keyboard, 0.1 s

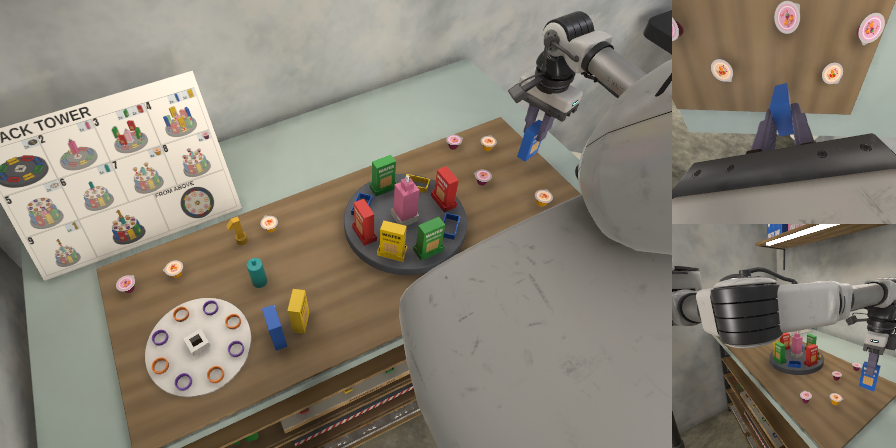R 373 748 819, 0 100 2, -65 -1 76, 21. Base. Camera 862, -4 78 62, 100 6 0

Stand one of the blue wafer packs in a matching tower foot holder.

> a15 r9 s15 q2 x5
